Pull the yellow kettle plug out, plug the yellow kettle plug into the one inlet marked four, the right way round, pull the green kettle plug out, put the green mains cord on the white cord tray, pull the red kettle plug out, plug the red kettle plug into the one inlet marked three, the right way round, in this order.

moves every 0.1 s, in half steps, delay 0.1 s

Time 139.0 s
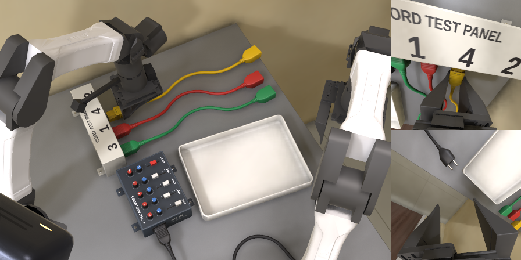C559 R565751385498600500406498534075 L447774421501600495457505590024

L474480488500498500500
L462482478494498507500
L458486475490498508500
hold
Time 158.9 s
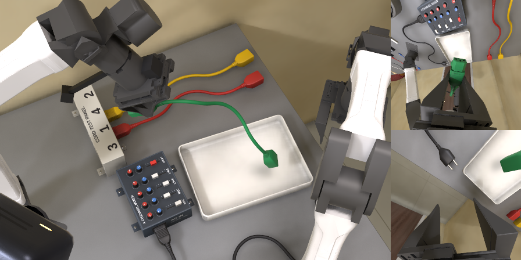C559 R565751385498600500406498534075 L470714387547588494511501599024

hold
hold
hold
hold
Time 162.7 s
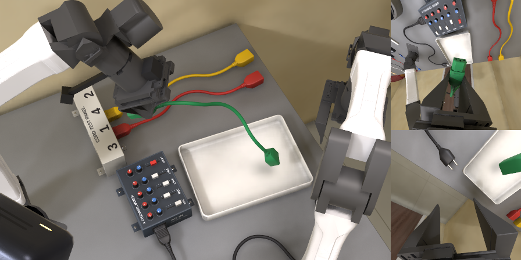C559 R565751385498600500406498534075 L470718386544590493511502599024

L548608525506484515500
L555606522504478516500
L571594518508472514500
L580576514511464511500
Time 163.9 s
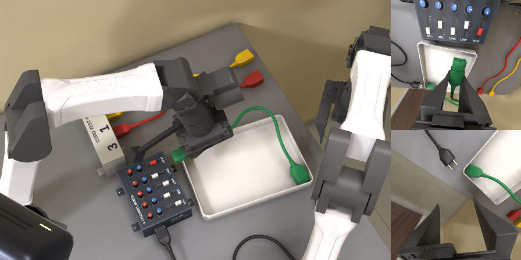C559 R565751385498600500406498534075 L489753385514599508458498591024

L545570466487422516500
L543568460482428513500
L537566469481434512500
L535564478480444510500
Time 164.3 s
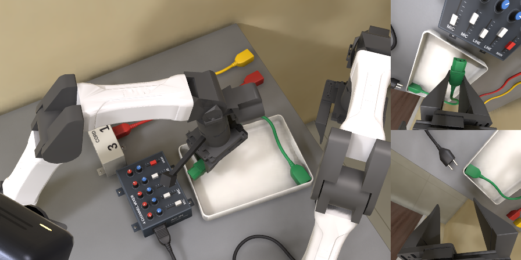C559 R565751385498600500406498534075 L495764382503600506431498572024

L539562483478456504500
L543560484479470501500
L532550466478488504500
L520540452476504509500
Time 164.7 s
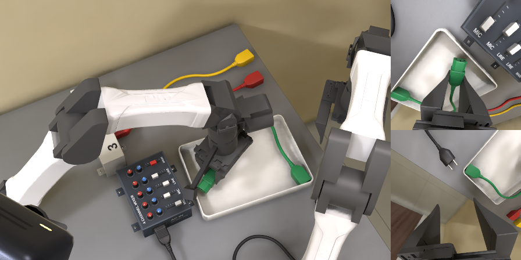C559 R565751385498600500406498534075 L498772379498600499419499558024

L514528441476516511500
L509520439475520512500
L508514437476524511500
L508510441478524509500
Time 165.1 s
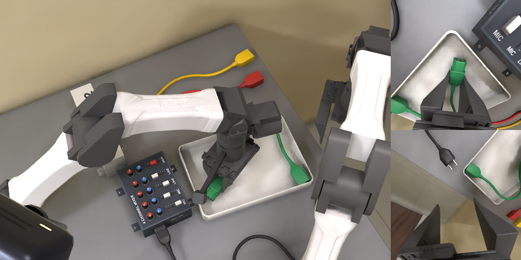C559 R565751385498600500406498534075 L501775375495600493421500562024

L504510454
hold
L497512469487510505500
hold
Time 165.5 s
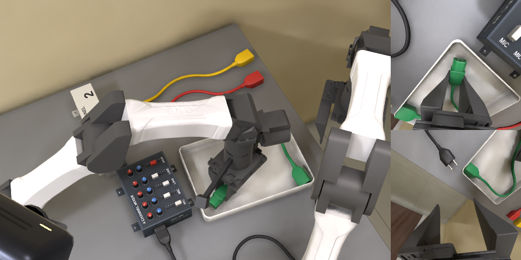C559 R565751385498600500406498534075 L503775372493599490425502566024

hold
L497510480491506505510
L497508486495504504513
L498504488
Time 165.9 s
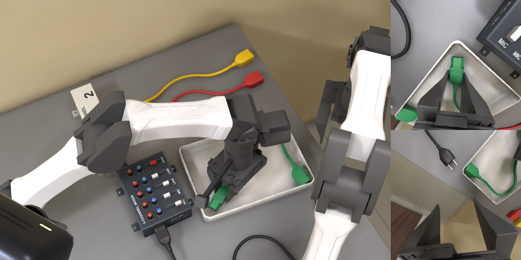C559 R565751385498600500406498534075 L502775371493599489426502567037

L499492492497502499500
L505452502499500487500
L509408514503500473500
L497368516502504467500
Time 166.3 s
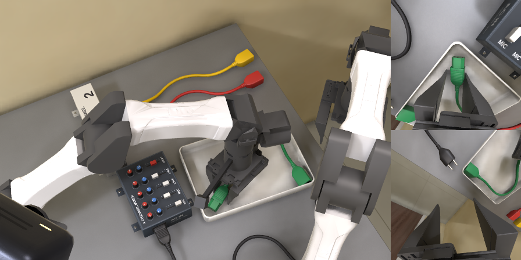C559 R565751385498600500406498534075 L503774372494599489425503566037

L478340521505510464500
L454356547511518466500
L426400575517524477500
L397454595515528490500
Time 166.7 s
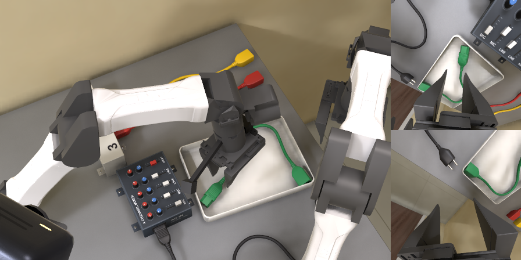C559 R565751385498600500406498534075 L499754376511599494430512570037

L382494607515532501500
L379508610514536503500
L378504608516538503503
L380492607517542500500
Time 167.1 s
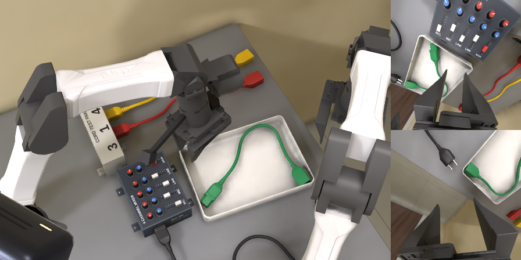C559 R565751385498600500406498534075 L480755390505600494437507577040

L382486607518542497500
L386490612518540497500
L391502612520536497500
L399528596518530497500
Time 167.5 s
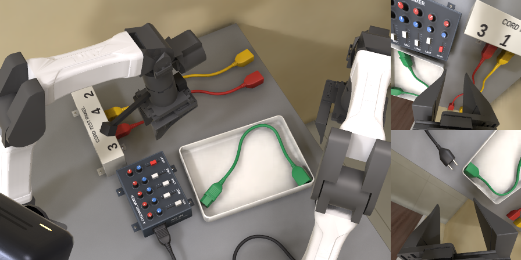C559 R565751385498600500406498534075 L462755404503600498447504585040

L412552572516526498500
L433568543512520498500
L458578525510516498500
L479586517508512499500
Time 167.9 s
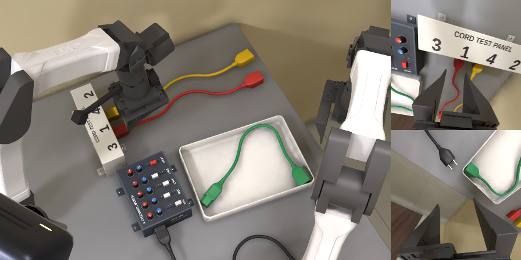C559 R565751385498600500406498534075 L449765409500600497454502589040

L492586518504508500492
L494568517503506501500
L493550515501504504467
L497532508501506502500
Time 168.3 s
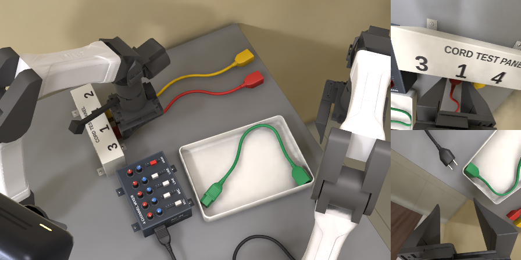C559 R565751385498600500406498534075 L448773409499600497456502590025

L503522501503508501500
L504520500
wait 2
L578494547520496467500
L647468590535484435500
L697450620546478414500
L733436645557480397500
L738432649567514400500
L738432649575552405500
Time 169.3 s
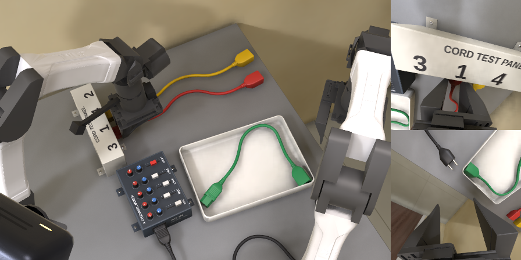C559 R565751385498600500406498534075 L449773409501600497453503588024

L736432648578560406500
L736432648575552405500
L733432651565506400500
L734432653556468395500
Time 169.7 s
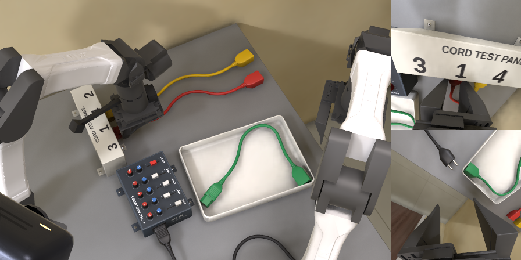C559 R565751385498600500406498534075 L450773408501600497461503592024

L734432653554460394500
L733432651556470395500
L734434649566516402500
L734434649576554407500
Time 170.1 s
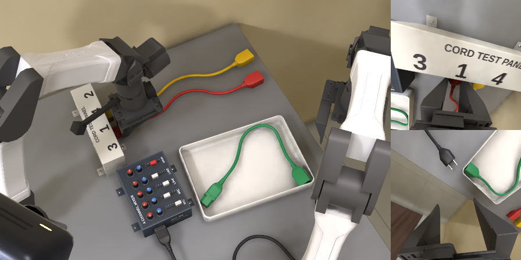C559 R565751385498600500406498534075 L450773409502600498452503588024

L734434649577562409500
L735434651576552407500
L732432654565506400500
L732432654555468396500
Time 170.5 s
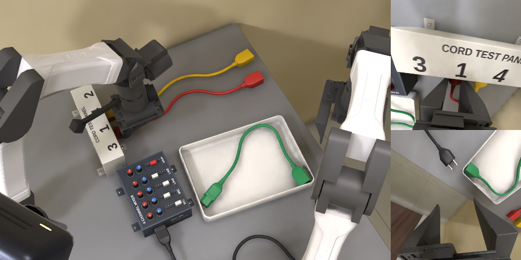C559 R565751385498600500406498534075 L450773408502600497461503592024

L732432654555460396500
L731432652555470396500
L734432649566516402500
L734432649574554408500
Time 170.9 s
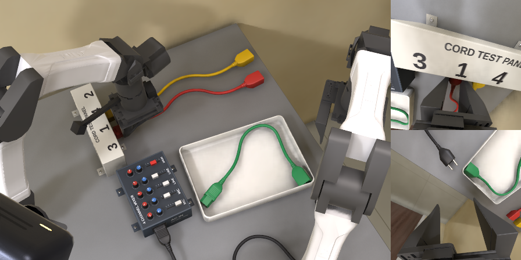C559 R565751385498600500406498534075 L450773409502600498453503588024

L734432649577562409500
L734432649574552408500
L731432652565506400500
L732434654555466398500
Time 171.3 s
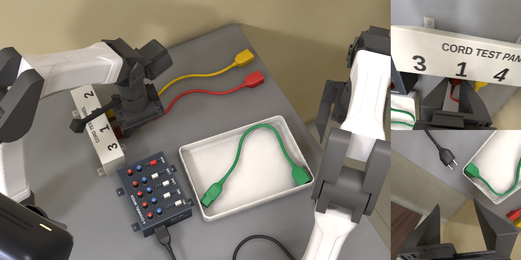C559 R565751385498600500406498534075 L450773409502600497462503592024

L732434654553460397500
L733434651555470398500
L734434649566516402500
L727438643571554411500
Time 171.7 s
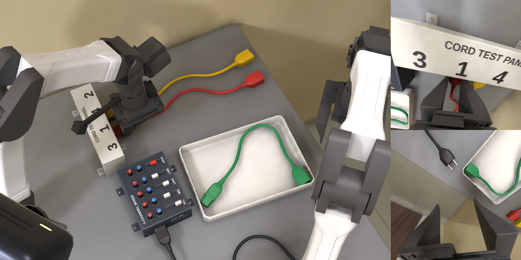C559 R565751385498600500406498534075 L450773409503600498452503588024

L685456616561560430500
L642476592546546446500
L630480590535498446500
L630480590530458444500
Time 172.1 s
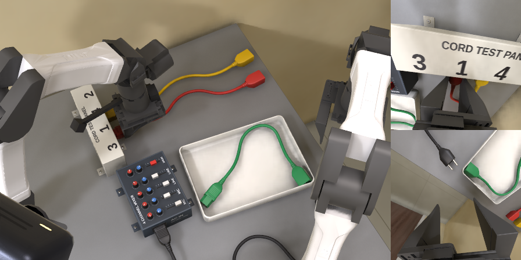C559 R565751385498600500406498534075 L451773409502600497463503593024

L633480591530450444500
L632480589530454444500
hold
hold
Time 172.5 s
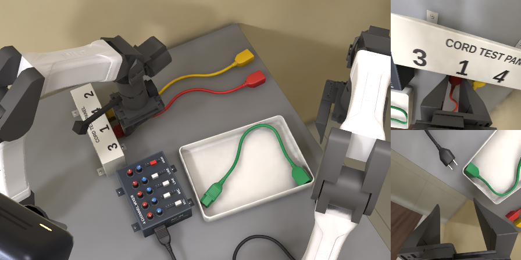C559 R565751385498600500406498534075 L450773410502600498450502587024

L637480585537520445500
L638480587542554448500
L629484580540560453500
L616486576535548457500
L610488576528498455500
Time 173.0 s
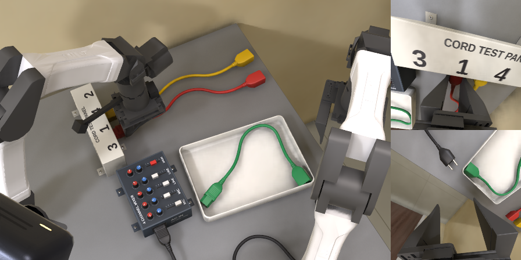C559 R565751385498600500406498534075 L451773409502600498462503593024

L606488577523452455500
L595492571521442460500
L586494564519454465500
L586494557522506468500
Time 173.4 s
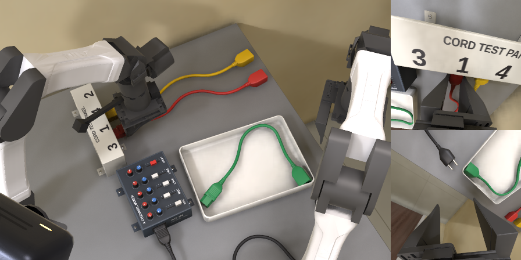C559 R565751385498600500406498534075 L451773410502600498452503587024

L586494553525552469500
L583496550525562471500
L579496549524550472500
L574496553519498471500
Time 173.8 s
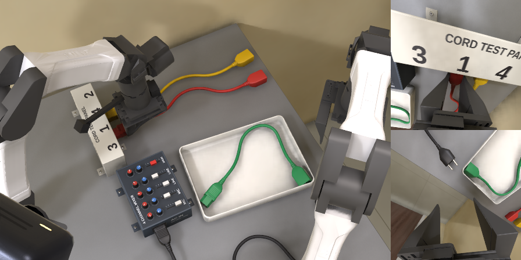C559 R565751385498600500406498534075 L452773409502600498462503592024

L570496555517450470500
L556496545510438475500
L536500527503454484500
L523504517503506492500
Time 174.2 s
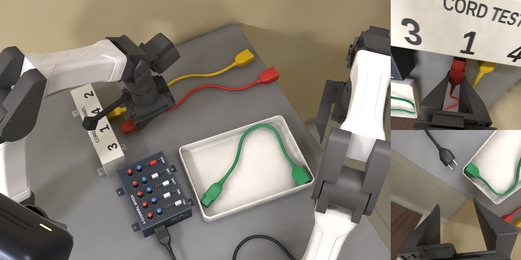C559 R565751385498600500406498534075 L458772414511599505452501588024

L521506511507554497500
L523504510509564496500
L521504511507548495500
L521504509500496494500
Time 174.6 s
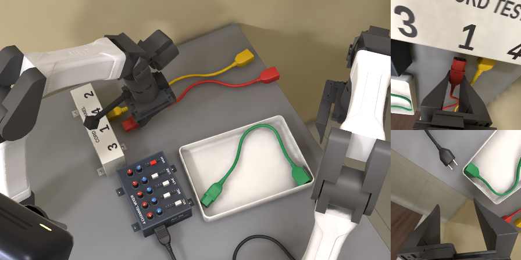C559 R565751385498600500406498534075 L458772415511599505463499593024

L515504507495450491500
L502504499493456498500
L488502492493482505500
L486502490494500507500
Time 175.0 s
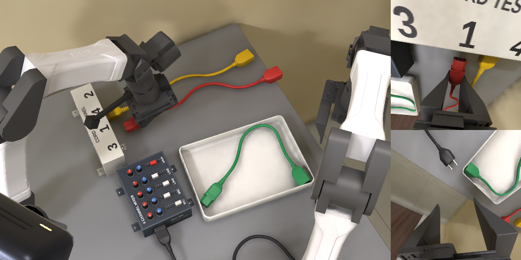C559 R565751385498600500406498534075 L458772415511599505455500589024

hold
L488502492
hold
L492502495495504504500
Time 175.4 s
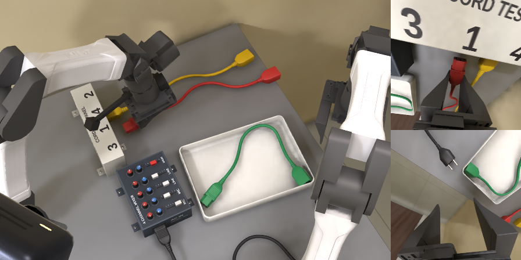C559 R565751385498600500406498534075 L457772414510599505455500589024

L493504492494504507500
L498506471492500514500
L504510449490496523500
L514512430487498527500
L521510421488500526500
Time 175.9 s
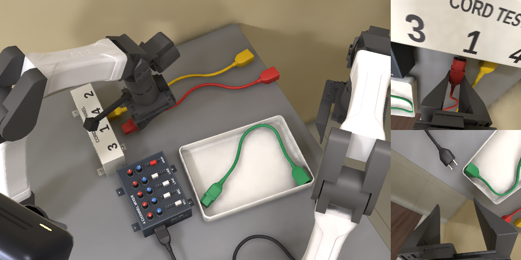C559 R565751385498600500406498534075 L457772411506600502456501590024

L515496439497500514500
L501484463503496503500
L480478482505492502500
L462476489503490507500
